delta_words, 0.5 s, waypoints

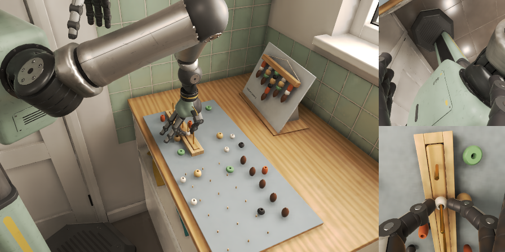R -1 673 807, -3 100 -1, -92 -3 -39, 13, tips 0 -17 144, 23 90 140, 0 13 145, -23 90 140. L -243 247 692, -16 98 -14, -12 -16 -98, 126, tips 0 76 145, 23 -74 147, 0 -74 147, -23 -74 147. Camera 728, 1 63 78, 100 -1 0

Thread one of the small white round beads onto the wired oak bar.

R left 1 down 2 open 2t500499500i500497502m500501500r500497502 L right 0
